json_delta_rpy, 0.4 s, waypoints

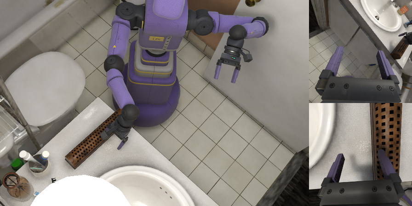R 575 -186 77, 35 -33 -88, -65 -76 3, 68. L 353 234 251, 83 -17 -53, 0 -95 31, 68. Camera 1037 -174 1589, -38 9 -92, -2 99 11

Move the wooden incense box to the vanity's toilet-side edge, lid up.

{"right": {"position": {"x": -27.1, "y": -19.9, "z": 23.8}, "rotation": {"roll": 0.3, "pitch": 0.1, "yaw": -0.2}}, "left": {"position": {"x": -0.3, "y": 0.5, "z": -0.4}, "rotation": {"roll": 0.1, "pitch": 0.0, "yaw": 0.0}}}
